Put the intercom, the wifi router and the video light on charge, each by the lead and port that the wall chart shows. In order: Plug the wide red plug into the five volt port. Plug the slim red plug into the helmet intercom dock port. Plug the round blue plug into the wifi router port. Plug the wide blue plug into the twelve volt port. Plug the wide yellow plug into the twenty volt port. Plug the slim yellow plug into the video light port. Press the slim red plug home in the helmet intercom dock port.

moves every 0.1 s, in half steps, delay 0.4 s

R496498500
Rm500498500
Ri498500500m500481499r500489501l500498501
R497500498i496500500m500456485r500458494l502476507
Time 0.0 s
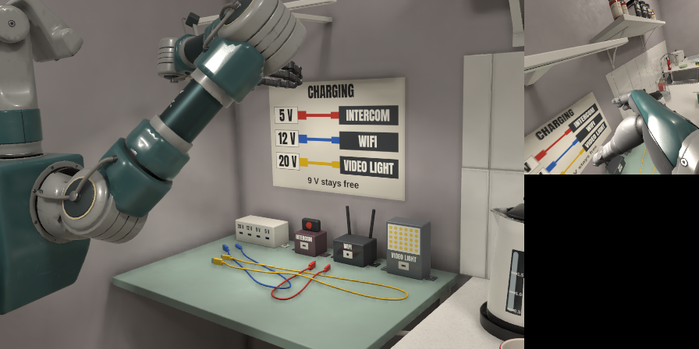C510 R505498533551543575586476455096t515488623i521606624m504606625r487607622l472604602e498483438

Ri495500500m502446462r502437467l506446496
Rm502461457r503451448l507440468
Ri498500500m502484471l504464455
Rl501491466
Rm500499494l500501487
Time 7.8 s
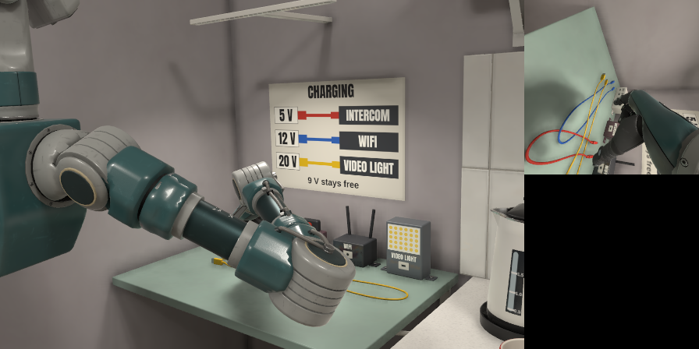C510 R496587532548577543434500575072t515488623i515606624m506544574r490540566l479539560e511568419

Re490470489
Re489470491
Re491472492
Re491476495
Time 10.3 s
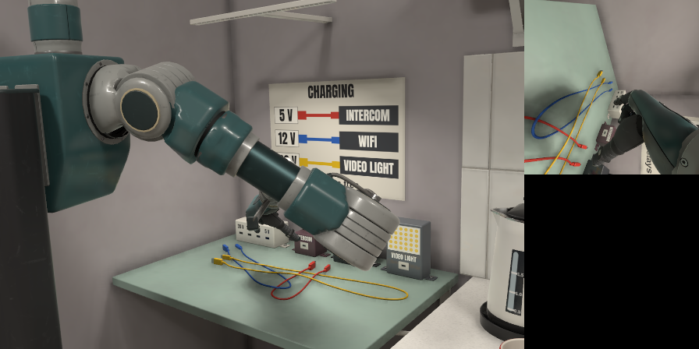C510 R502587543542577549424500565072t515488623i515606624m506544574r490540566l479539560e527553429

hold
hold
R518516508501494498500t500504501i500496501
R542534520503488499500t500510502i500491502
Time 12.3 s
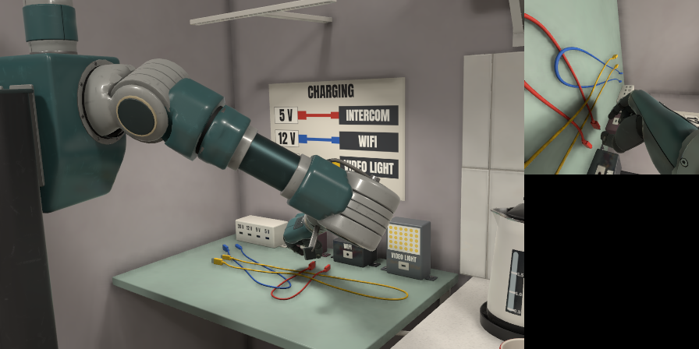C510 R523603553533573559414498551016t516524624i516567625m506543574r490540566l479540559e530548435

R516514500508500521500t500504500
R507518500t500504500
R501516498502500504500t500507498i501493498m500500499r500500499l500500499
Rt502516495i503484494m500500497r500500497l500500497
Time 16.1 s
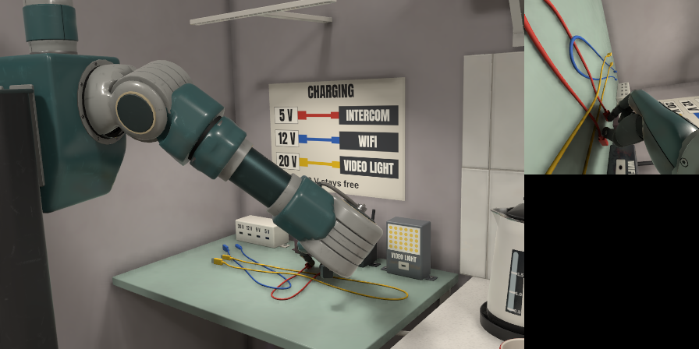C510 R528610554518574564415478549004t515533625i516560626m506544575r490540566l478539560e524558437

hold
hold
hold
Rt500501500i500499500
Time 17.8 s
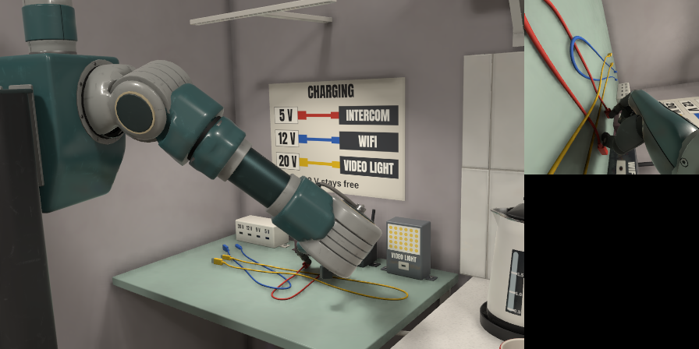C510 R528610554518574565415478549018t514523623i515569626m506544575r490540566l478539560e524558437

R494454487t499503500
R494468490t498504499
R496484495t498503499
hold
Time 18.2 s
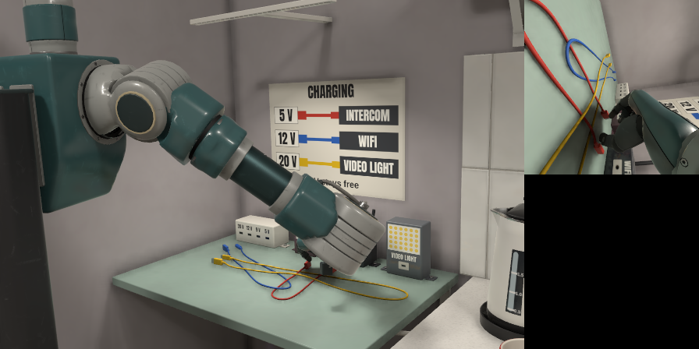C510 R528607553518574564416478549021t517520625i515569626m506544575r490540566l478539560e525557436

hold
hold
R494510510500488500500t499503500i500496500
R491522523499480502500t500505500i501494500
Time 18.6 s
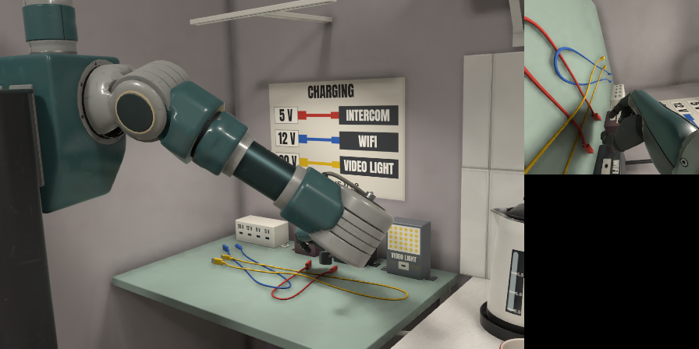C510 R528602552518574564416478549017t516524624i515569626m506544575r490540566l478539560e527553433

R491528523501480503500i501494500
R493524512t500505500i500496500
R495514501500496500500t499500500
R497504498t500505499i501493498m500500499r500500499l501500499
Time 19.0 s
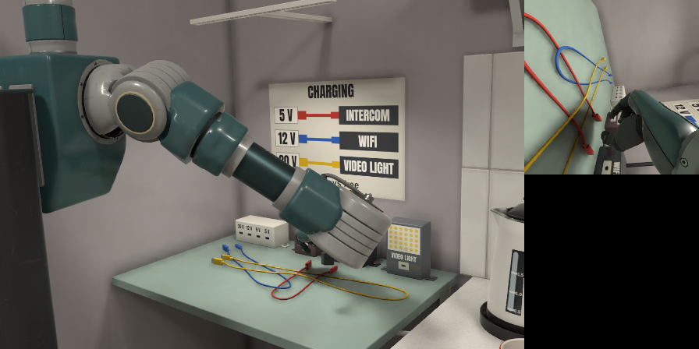C510 R527603553514574565413478544014t515526624i515567626m506544574r490540566l478539560e527554434

Rt500502500i500499500m500499500r499500500l501500500
Rt500503499i500497499m500500499
Rt500500501i499503501m500500501r500500501
hold
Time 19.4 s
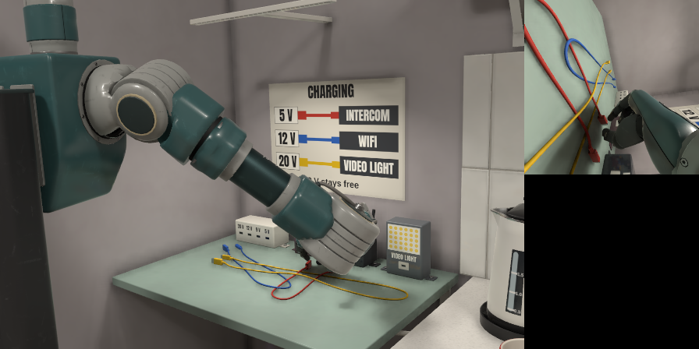C510 R526608556509575566411477538007t515530624i515561626m506544574r490540566l478539560e523559441

R497500498
R497502498i500501500
Rm500500499
R498500499
R498500499
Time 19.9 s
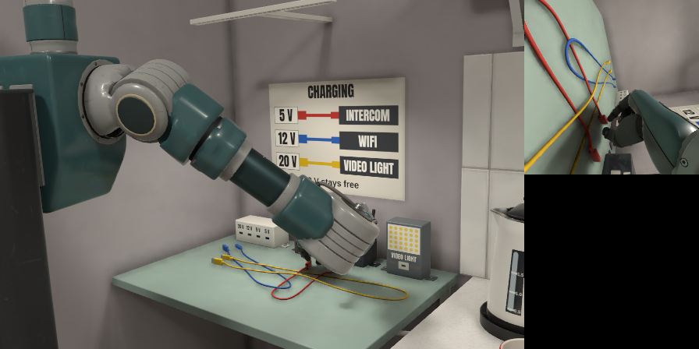C510 R526608556509575566411477538005t515532625i515561626m506544575r490540566l479539560e523559441

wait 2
R496498500
R490498501
R484500504
R480502507
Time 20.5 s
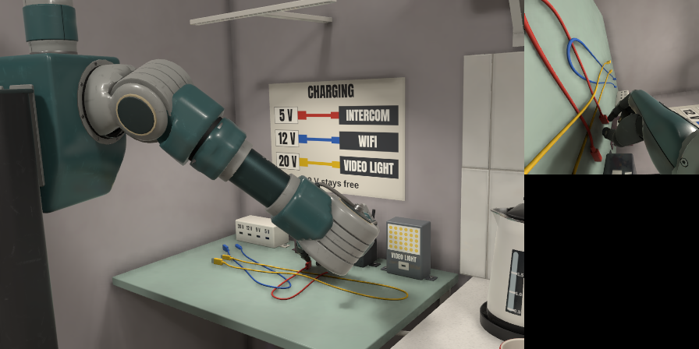C510 R526608556509575566411477538005t515532625i516561626m506544574r490540566l479539560e523559441

R480504507
R480506507
R481510505499500497500
R481510505496500491500
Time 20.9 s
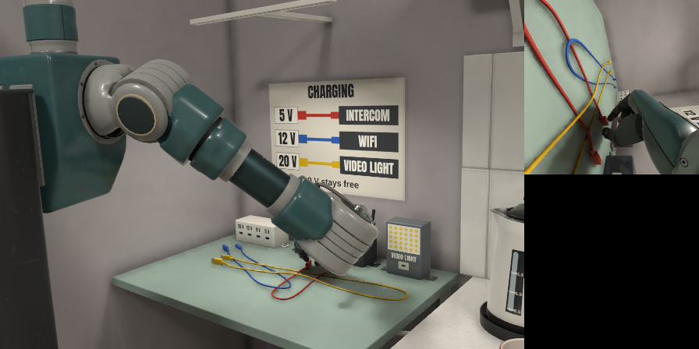C510 R525609556509575566411477538005t515532625i516561626m506544574r490540566l479539560e523559441

R484510504494500483500
R484508504491500476500
R486506504489500475500t502500500
R492504502491500483500t504500499
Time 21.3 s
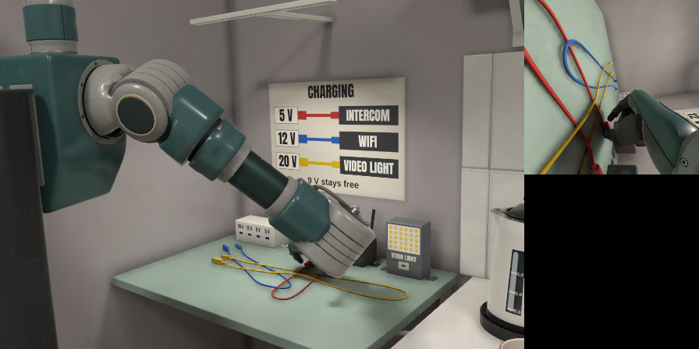C510 R522610558509575566411477538005t515532625i516561626m506544574r490540566l479539560e522560442

Rt504501499
Rt504501499
Rt504502500
hold
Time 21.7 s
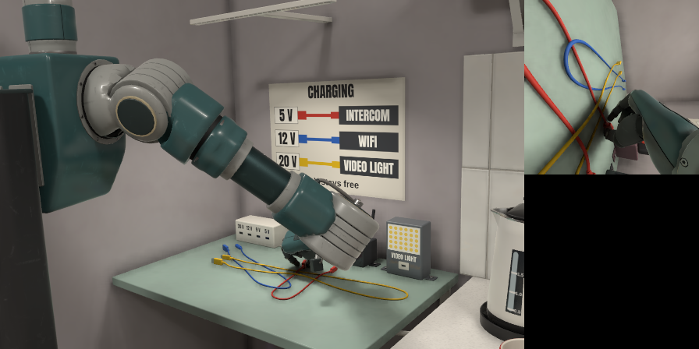C510 R520612558520576562408493540006t512532625i516561626m506544574r490540566l479539560e524557443

Rt503503500i500496500
Rt502504500i501495500
Rt502505500i501494500
Ri501493499
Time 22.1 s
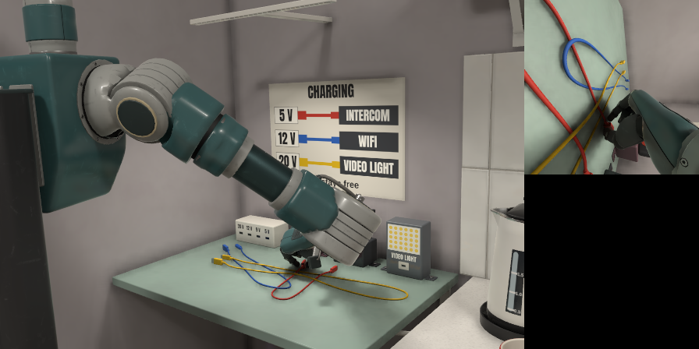C510 R520612559523576560408496540006t513532624i516561626m506544574r490540566l479539560e525556444

R497500498t501504500i501493499
Rt502502500i501495499
Rt502506498i501492497m500500498r500500498l500500498
Rt502508497i501492497m500500497r500500497l500500497
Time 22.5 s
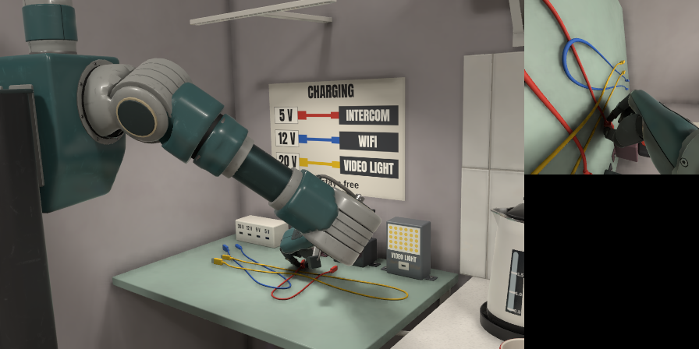C510 R520612559523576560408496540001t514535624i516558626m506544574r490540566l479539560e525556444

Rt502509497i502491497m500500497r500500497
Rt502508498m500500497r500500497l501501497
Rm500500497r500500497
hold
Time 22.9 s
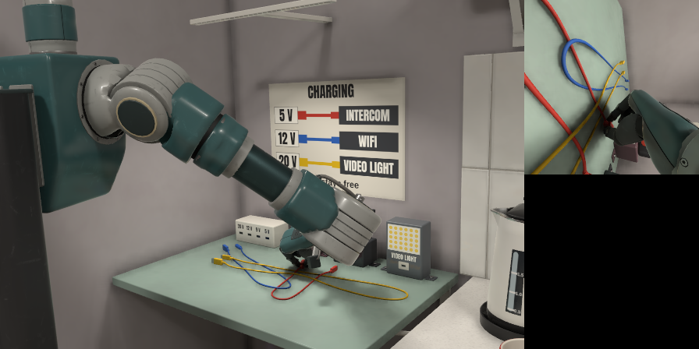C510 R519612559523577560408496540000t514535625i516555626m506544573r490540566l479539559e525556444

Rt501508498i501491497m500500497r500500497l500500498
R498498499m500500497
R498500499t500504499i500496499m500500499r500500499
R498500499t501500500i501500500m500500502r500500502l500500501
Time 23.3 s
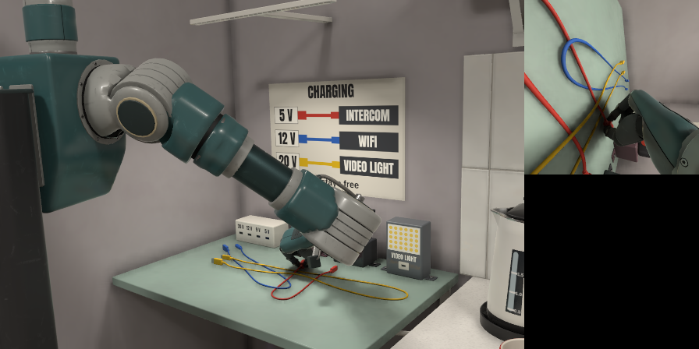C510 R519611559523577560408496540000t515536624i517555626m506544569r490540562l479540555e525556444

R497502498t501499500i501501500r500500502
Rt500498500i500502500
Rt500498500i500502500
Rt501496500i500504500
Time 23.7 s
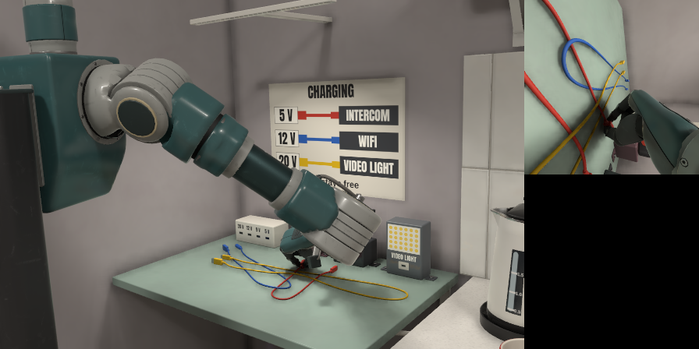C510 R520612559523577560408496540000t514536624i516555626m506544566r490540559l479540553e525556444

Rt501490500i499512499m500500502r500500502l500500502
Rt501486500i498516499r500500503l500500503
Rt502486500i498515499m500500502r500501503
Rt503489500i499504500m500500502r500500502l500500502
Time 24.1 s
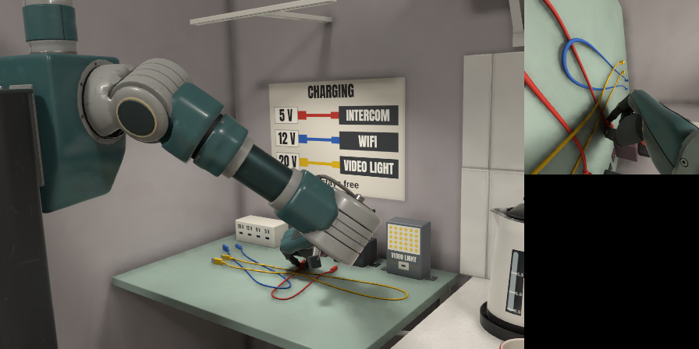C510 R520611559523576560408496540002t514534624i516557626m506544569r491540561l479540555e525556444

Rt504492500i500498501m500500502r500500502
R499500497t504495500i500496501m500500502l500500501
Rm500500502l501499501
Rt504498501
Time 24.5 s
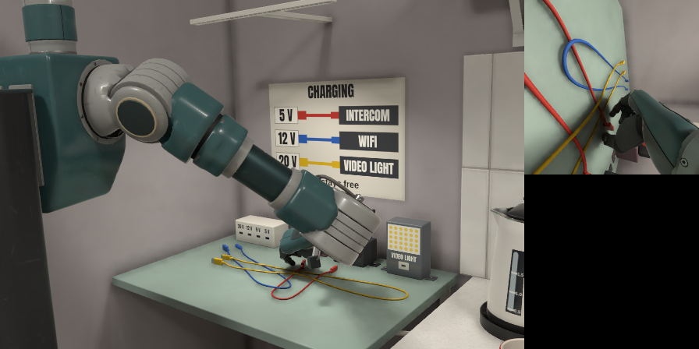C510 R519612559523577560408496540022t513522624i515573625m506544571r491540564l478540557e525556444

Rt504499501
Rt504500501
Rt505501501
Rt505501501
Rt505502501
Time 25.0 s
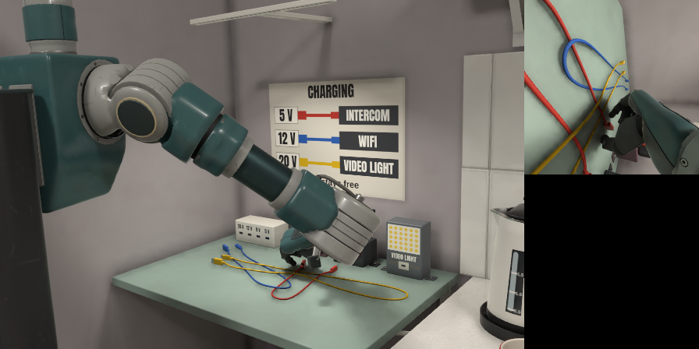C510 R519611559523577560408496540023t514519624i515570626m507543573r491540566l479539559e525556444

Rt505502501
hold
Rt505502500
Rt505503500
hold
R495492497t505503500
R492474493t506503500
R492460490t504503499
R494454487t498501500
R494466490t496501500
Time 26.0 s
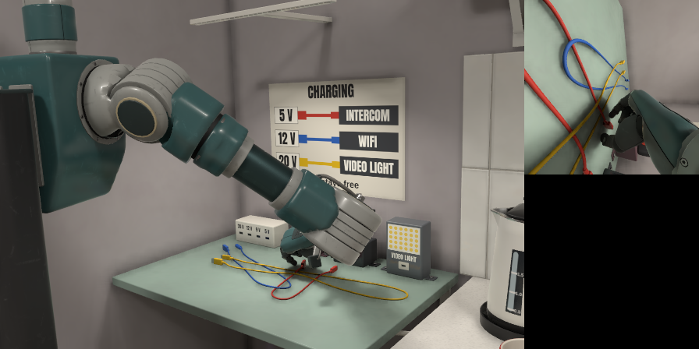C510 R520611558523576560408496540020t514521625i515570626m507543574r491540566l479539559e525556444

Rt496500500
hold
R497498501
hold
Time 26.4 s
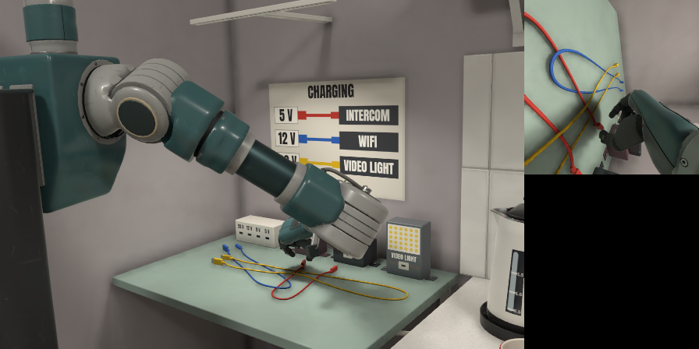C510 R519604557523577560408496540017t518524625i515570626m507543574r491540566l479539559e528553441

R501500498502498501500t500504500i501495500
R512504500506492510500t500506500i501493500
R522510501507484520500i501493500
R527512502509482524500t500505500m500500501
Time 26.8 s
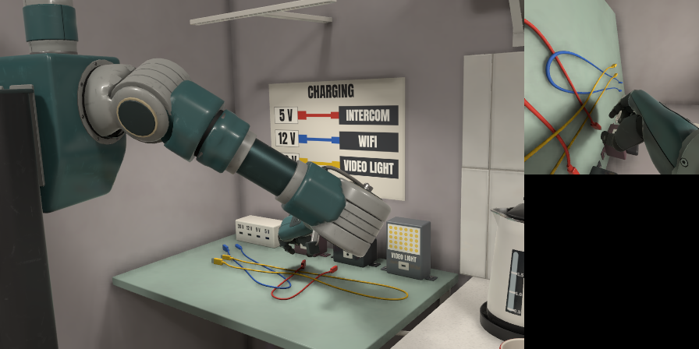C510 R519603557522577560408496540017t515525625i515570626m507543574r491540566l479539559e528552441

R522514501510484522500t500504499i500494499m499500500
R512518500506492513500t500502500i500499500
R502520501503496506500
Rm500500501
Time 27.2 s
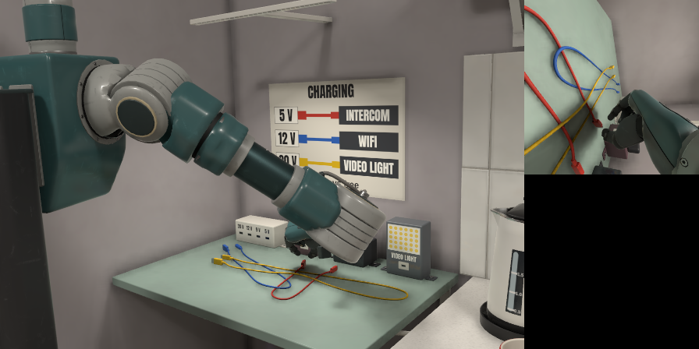C510 R522604557511576564406486533008t515530625i516563626m507544574r491540566l479539559e526555442

R498504499
hold
hold
hold
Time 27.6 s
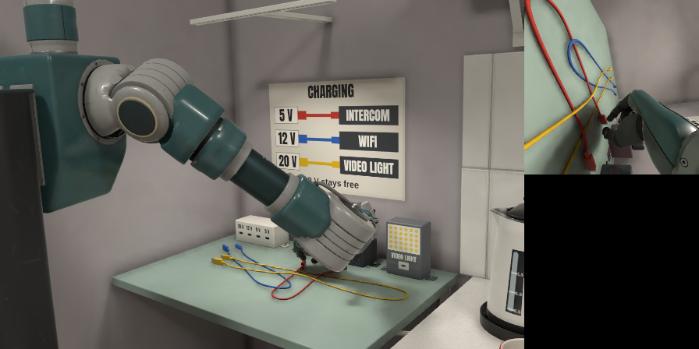C510 R524608557500574567406476526004t515533625i516560626m506544574r491540566l479539559e523559446

hold
R497500498
R497502498
Ri499500500
hold
Ri500500499
R497502501i500500499
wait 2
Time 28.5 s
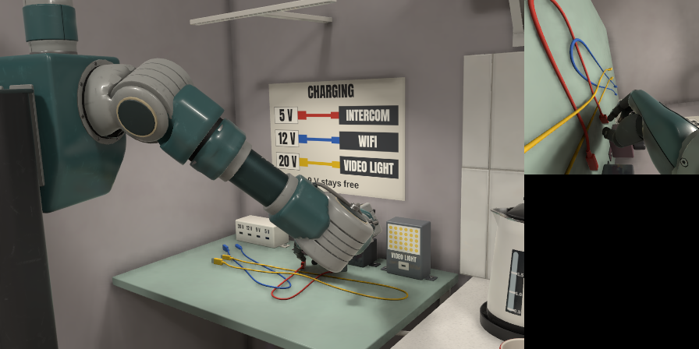C510 R524608557501574567406477526005t515532625i516561626m506544575r491540566l479539559e522560446

R496500500
R490500501
R483500502
R479502504
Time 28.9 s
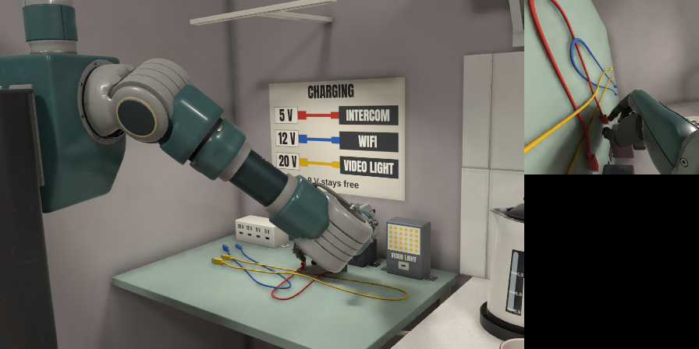C510 R524609557500574567406476526005t515533625i515561625m506544575r491540566l479539559e522560447

R479504504
R479504504
R482504503499500497500i500500501
R482504503497500489500
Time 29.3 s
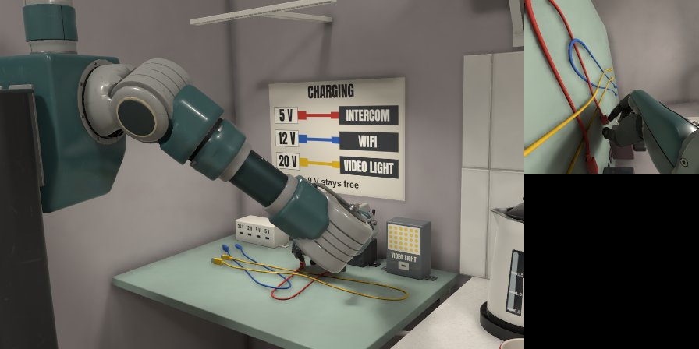C510 R523609558501574567406477527005t515533625i515561625m506544575r491540566l479539559e522560447

R483506502495500481500
R486506501492500474500
R488506500492500474500
R492504502496500484500
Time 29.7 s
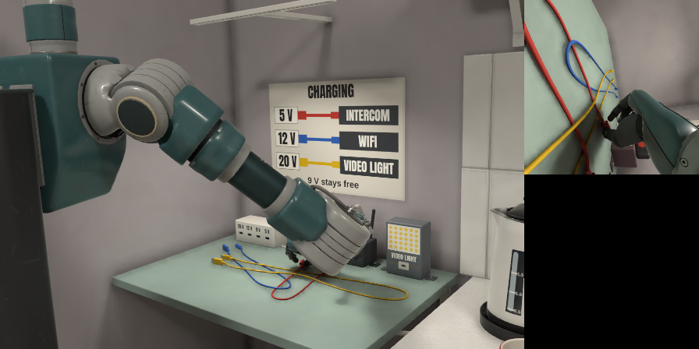C510 R519610559501574567406477527005t515533625i515561625m506544575r491540566l479539559e521561447

R496502500
hold
R498500499500500500500
Rt502500500
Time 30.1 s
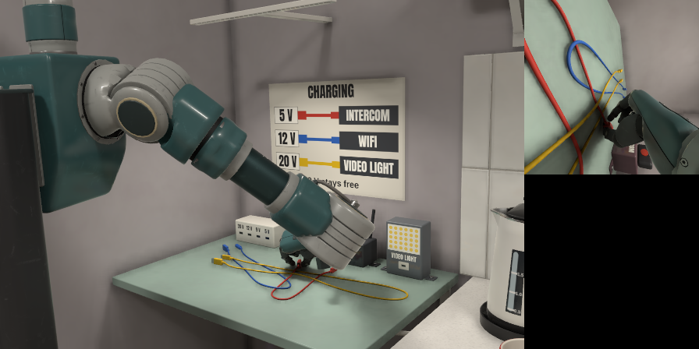C510 R517611559513576564404493527005t514532625i516561626m506544575r491540566l479539559e523558447

Rt502501500i500498500
Rt501505500i500493500
Ri501493500
Rt501506500i501492499
R496500500t502502500i501496499
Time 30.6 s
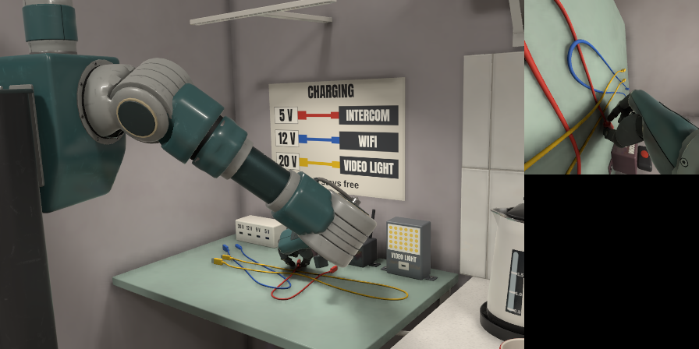C510 R517612559515576563404496528005t514533624i516561626m506544575r491540566l479539559e524558446

Rt502506498i501492497m500500498r499500499l500500499
Rt502509497i501491497m500500497r500500497l500500497
Rt502510497i501491497m500500497r500500497
Rm500500497r500500497l501500497
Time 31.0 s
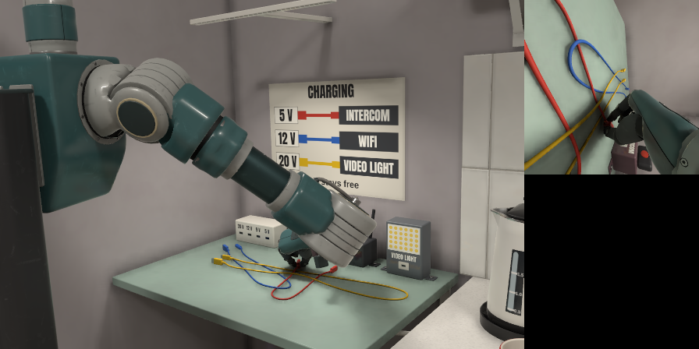C510 R517611559515576563404496528000t514535625i516556626m506544575r491540566l479539559e524558446

Rm500500497r500500497
Rm500500497r500500497l501501498
hold
Rt502507498i501494498m500500498l500500499
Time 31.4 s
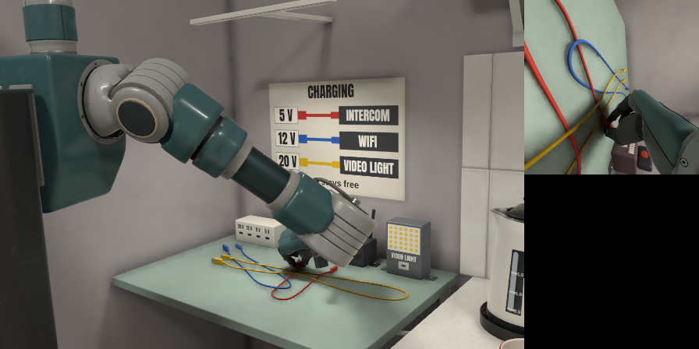C510 R517612559515576563404496527000t514536625i516554626m506544572r490540563l479539556e524558446

Rt500502500i500498500m500500501r500500501l500499501
Rt500499500i500501500
Rt500498500i500501500
Rt501498500i500503500
R498500499t501498500i499507501
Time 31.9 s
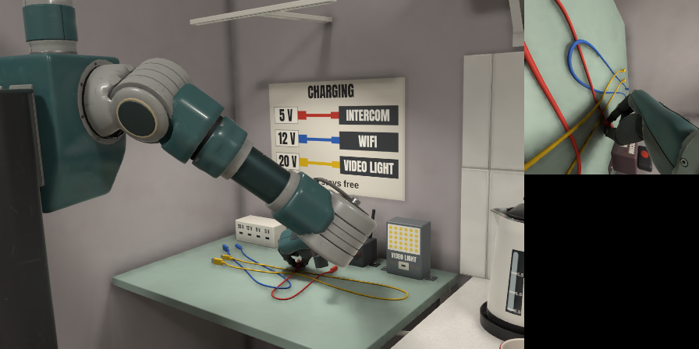C510 R517612559515576563404496527000t514536625i516554626m506544568r491540560l479540554e524558446

Rt501494500i498511499m500500501r500500501l500500501
Rt502488499i498518498m500500503r500500502l500500502
Rt502487499i499518495m500500502
Rt503489499i500509498m500500502r500500502l500500502
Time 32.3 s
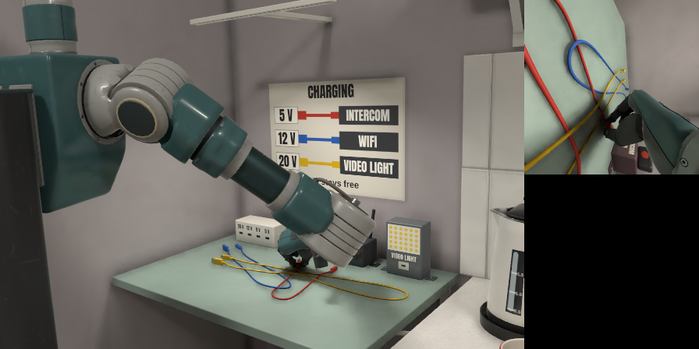C510 R517612559515576563404496527001t513533625i516554626m506544569r491540561l479539555e524558447

Rt503492500i500500501m500500502r500500502l500500502
Rt504495500i500496502
Ri500496501r499500502l500500502
Rt504498501m500500501r499501501
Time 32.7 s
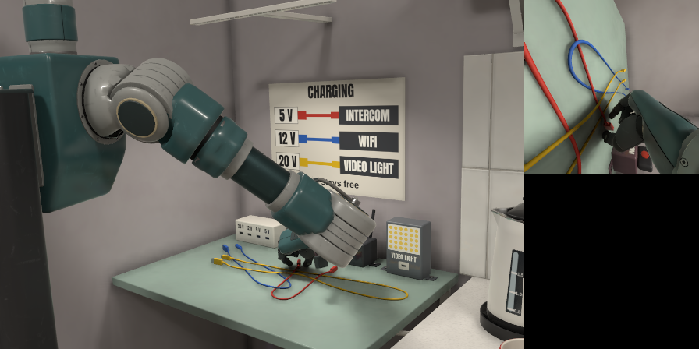C510 R517612559515576563404496527017t513525624i515570624m506544572r491540563l479539557e524558447

Rt504499501r500501501
Rt504500501
Rt504501501
hold
